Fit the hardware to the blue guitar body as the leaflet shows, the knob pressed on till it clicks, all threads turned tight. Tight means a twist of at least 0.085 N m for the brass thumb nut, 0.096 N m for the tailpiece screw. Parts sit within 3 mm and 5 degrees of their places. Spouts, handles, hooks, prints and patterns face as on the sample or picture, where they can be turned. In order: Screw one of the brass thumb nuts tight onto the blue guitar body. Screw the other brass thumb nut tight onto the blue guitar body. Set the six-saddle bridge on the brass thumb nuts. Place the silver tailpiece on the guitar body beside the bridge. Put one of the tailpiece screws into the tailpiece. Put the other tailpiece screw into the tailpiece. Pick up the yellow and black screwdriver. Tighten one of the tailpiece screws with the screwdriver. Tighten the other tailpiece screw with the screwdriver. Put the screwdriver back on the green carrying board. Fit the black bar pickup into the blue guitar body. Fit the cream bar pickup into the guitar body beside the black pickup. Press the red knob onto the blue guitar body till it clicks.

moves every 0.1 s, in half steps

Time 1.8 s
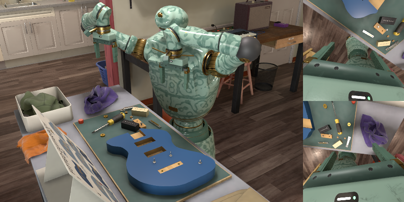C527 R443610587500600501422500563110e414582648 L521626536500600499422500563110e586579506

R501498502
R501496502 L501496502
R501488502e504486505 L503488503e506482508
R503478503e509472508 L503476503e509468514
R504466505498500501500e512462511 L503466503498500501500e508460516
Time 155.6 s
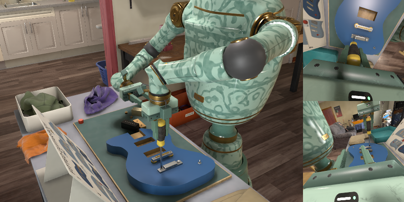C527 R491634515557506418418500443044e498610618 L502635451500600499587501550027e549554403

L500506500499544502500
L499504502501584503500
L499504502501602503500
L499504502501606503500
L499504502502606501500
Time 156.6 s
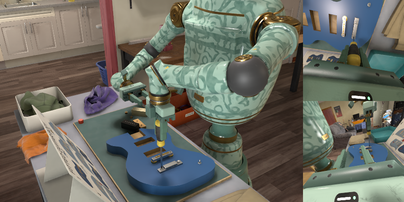C527 R491634515557506418418500443044e498610618 L503636451500600499536499407027e552564402

L502502501500606500500
L502502501500604500500
L503502499500604500500
L503502499502606501500
L503502499500606500500
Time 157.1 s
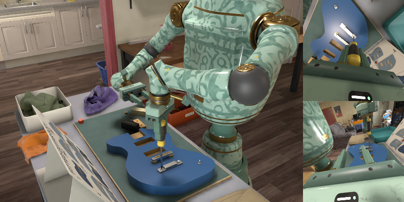C527 R491634515557506418418500443044e498610618 L503636452500600499441499419027e553570402

L503502499500598500500
L501502498500560500500
L501502498500522500500
hold
hold
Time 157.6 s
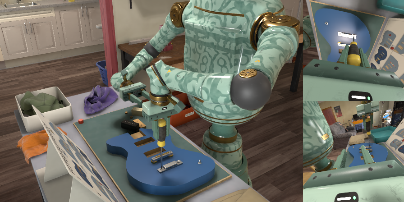C527 R491634515557506418418500443044e498610618 L503636452500600499411499455027e554572401

L500496500500502500500
L500492500500496500500
L500490500500458500500
L500496500500416500500
L499498502500396500500e493472501
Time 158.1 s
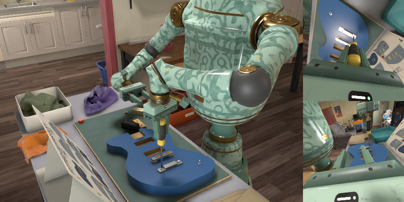C527 R491634515557506418418500443044e498610618 L503635452500600499437499422027e554570401

L499498502500394500500
L500498500500394500500
L500500500500394500500
L498500499500394500500
L498498499500400500500
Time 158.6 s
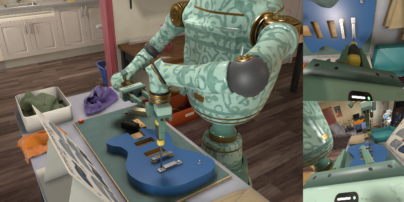C527 R491634515557506418418500443044e498609617 L502635451499600499533499406027e552563402

L500502500501438498500
L502504501500480500500
L502506501
L500506500500508500500
L500506500500546500500
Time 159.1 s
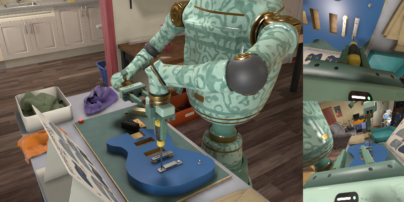C527 R491634515557506418418500443044e498609617 L502636452500600498543499410027e551563402

L502504501502586501500
L502504501502602501500
L502504501502606501500
L503504499500608500500
L503504499499608502500
